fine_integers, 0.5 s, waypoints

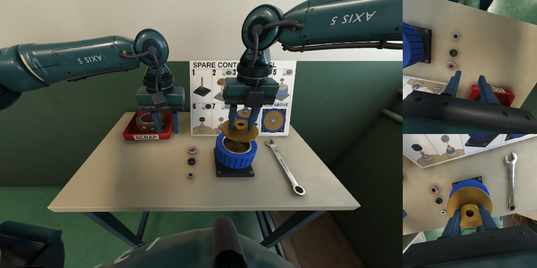R 426 -53 164, 0 0 -100, 14 -99 0, 42. L 417 157 134, -1 0 -100, -14 99 0, 40. Base. Head 8 40. Camera 114 12 383, 76 11 -64, 14 -99 0
42618,-5305,16415,-31312,-2184,3,4158,41691,15672,13403,2141,-31275,-44,4033,0,0,0,1418,6982

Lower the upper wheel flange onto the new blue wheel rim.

42587,-5336,12662,-31311,-2185,-6,3163,41668,15650,13418,2138,-31278,-40,4033,-1,-5,-1,1415,6978
